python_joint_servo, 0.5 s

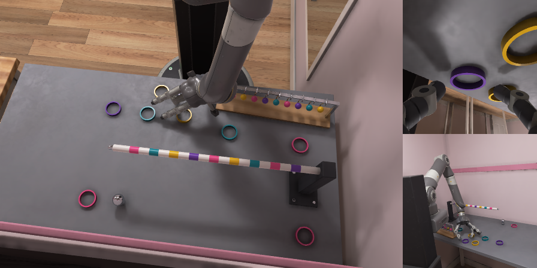R joints -6 53 -15 122 -22 42 58, 324 -133 838, -51 -26 -82, 44 -90 2, 66, tips 0 -46 176, 30 123 158, 0 44 178, -30 123 158. Torso joints 858. Base. Camera 881 -191 1784, -37 7 -92, 20 98 0
arm.servo_j([-0.104, 0.932, -0.262, 2.131, -0.383, 0.727, 1.012])
arm.gripper.move(0.066)
arm.move_thumb(0.000, -0.046, 0.176)
arm.move_index(0.030, 0.123, 0.158)
arm.move_middle(0.000, 0.044, 0.178)
arm.move_ring(-0.030, 0.123, 0.158)
torso.move(0.858)
base.move(0.000, 0.000, 0.000)

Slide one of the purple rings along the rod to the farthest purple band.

arm.servo_j([-0.099, 0.973, -0.264, 2.131, -0.372, 0.682, 1.029])
arm.gripper.move(0.065)
arm.move_thumb(0.000, -0.044, 0.176)
arm.move_index(0.030, 0.125, 0.156)
arm.move_middle(0.000, 0.041, 0.178)
arm.move_ring(-0.030, 0.125, 0.156)
